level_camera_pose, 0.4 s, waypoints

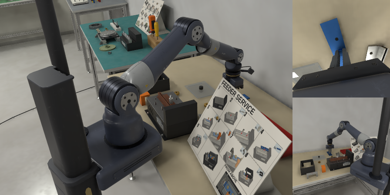R 349 760 1310, 0 100 0, 31 0 -95, 11. Base. Camera 1629, -5 48 88, 100 10 0
R587690578500600500531500405011 B500500500

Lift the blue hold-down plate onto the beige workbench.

R587690578500600500531500405022
